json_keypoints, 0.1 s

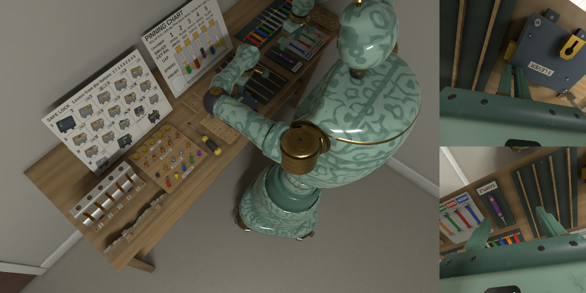R 370 -305 1048, 0 0 -100, 17 99 0, 83. L 425 -58 916, -1 0 -100, -18 98 1, 7. Base. Camera 28 653 1950, 25 -37 -89, -78 -63 4
{"right": {"points": [370.2, -305.1, 1167.7, 361.2, -356.1, 1047.9, 378.9, -254.8, 1047.5]}, "left": {"points": [425.8, -58.6, 1035.8, 422.5, -44.6, 915.9, 427.4, -71.5, 915.7]}, "base": [0.0, 0.0, 0.000]}

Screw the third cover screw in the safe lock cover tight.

{"left": {"points": [425.9, -59.4, 1035.4, 428.9, -49.0, 915.5, 422.0, -67.8, 915.3]}}
